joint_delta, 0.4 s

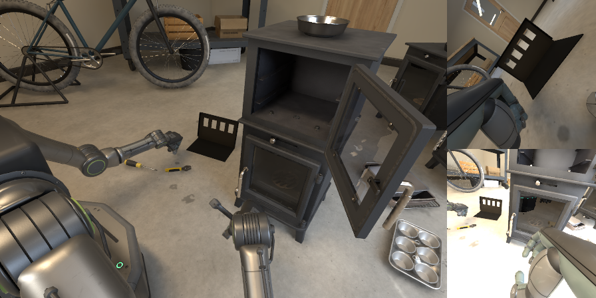R joints -3 59 136 57 -66 48, 458 -349 297, 0 42 -91, 100 0 0, 19, tips 20 30 128, 20 82 130, 7 52 88, -12 47 79, -26 46 71. L joints 37 7 50 -26 -41 22, 844 314 58, 21 33 -92, -97 -5 -24, 0, tips 25 -53 96, 20 -57 148, 7 -52 89, -12 -48 79, -27 -46 71. Torso joints 94. Camera 55 -580 921, 66 46 -59, 59 -81 3

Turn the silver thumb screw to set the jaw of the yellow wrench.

R500499500499500499499t500500500i500500500m500500500r500500499l500501500 L421491636725533306500t500500500i500500500m500500500r500500500l500500501
